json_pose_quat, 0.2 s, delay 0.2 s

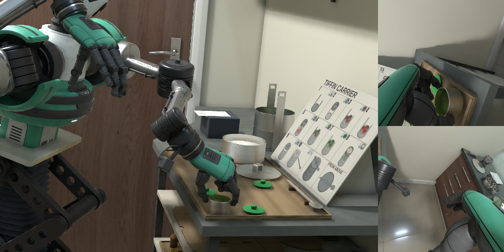R 327 -335 311, -1 0 -100, 98 -18 -1, 96, tips 15 -12 123, 21 106 124, 4 106 125, -13 107 122, -28 104 102. L 547 -114 41, 4 43 -90, -100 -2 -5, 32, tips 15 -14 124, 15 -78 125, 6 -44 74, -10 -40 66, -22 -39 59. Base. Camera 838 -1458 535, -26 94 -23, 95 29 8
{"right": {"position": [0.327, -0.335, 0.311], "rotation": [0.006, -0.768, -0.640, 0.003], "gripper": 0.096, "thumb": [0.015, -0.012, 0.123], "index": [0.021, 0.106, 0.124], "middle": [0.004, 0.106, 0.125], "ring": [-0.013, 0.107, 0.122], "little": [-0.028, 0.104, 0.102]}, "left": {"position": [0.547, -0.114, 0.041], "rotation": [0.174, -0.699, 0.680, 0.141], "gripper": 0.032, "thumb": [0.015, -0.014, 0.124], "index": [0.015, -0.078, 0.125], "middle": [0.006, -0.044, 0.074], "ring": [-0.010, -0.040, 0.066], "little": [-0.022, -0.039, 0.059]}, "base": [0.000, 0.000, 0.000]}

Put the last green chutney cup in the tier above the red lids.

{"left": {"position": [0.546, -0.098, 0.081], "rotation": [0.171, -0.704, 0.674, 0.146], "gripper": 0.015, "thumb": [0.016, -0.031, 0.122], "index": [0.016, -0.062, 0.123], "middle": [0.006, -0.044, 0.068], "ring": [-0.010, -0.040, 0.060], "little": [-0.020, -0.040, 0.056]}}
